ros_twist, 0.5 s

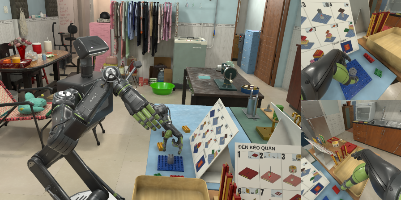R 528 -295 352, 50 41 -76, 64 -77 0, 96, tips 15 -12 123, 21 106 124, 4 106 125, -13 107 122, -28 104 102. L 528 -38 75, 3 -61 -79, -100 -6 1, 39, tips 15 -10 125, 14 -85 126, 6 -43 74, -10 -41 66, -21 -39 60. Base. Camera 850 -1145 739, -35 88 -33, 92 38 3

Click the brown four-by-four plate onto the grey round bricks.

right_twist: {linear: {x: 0.000, y: 0.000, z: 0.000}, angular: {x: 0.00, y: 0.00, z: 0.00}}
right_gripper: {position: 0.096}
right_thumb: {thumb_x: 0.000, thumb_y: 0.000, thumb_z: 0.000}
right_index: {index_x: 0.000, index_y: 0.000, index_z: 0.000}
right_middle: {middle_x: 0.000, middle_y: 0.000, middle_z: 0.000}
right_ring: {ring_x: 0.000, ring_y: 0.000, ring_z: 0.000}
right_little: {little_x: 0.000, little_y: 0.000, little_z: 0.000}
left_twist: {linear: {x: 0.000, y: 0.000, z: 0.000}, angular: {x: 0.00, y: 0.00, z: 0.00}}
left_gripper: {position: 0.072}
left_thumb: {thumb_x: 0.002, thumb_y: 0.030, thumb_z: -0.004}
left_index: {index_x: 0.002, index_y: -0.029, index_z: -0.006}
left_middle: {middle_x: 0.000, middle_y: 0.000, middle_z: 0.000}
left_ring: {ring_x: 0.000, ring_y: 0.000, ring_z: 0.000}
left_little: {little_x: 0.000, little_y: 0.000, little_z: 0.000}
cmd_vel: {linear: {x: 0.000, y: 0.000}, angular: {z: 0.000}}
